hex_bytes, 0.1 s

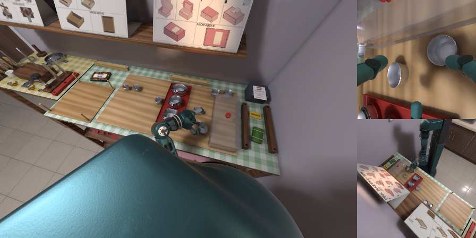R 99 560 334, 57 72 39, -60 69 -40, 91, tips 0 -54 152, 47 27 152, -47 27 152. Base. Head 49 59. Camera 651, 0 85 52, 100 0 0

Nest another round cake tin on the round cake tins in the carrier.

88A7D084485088788C61F800800800800800800800800800800800800800800
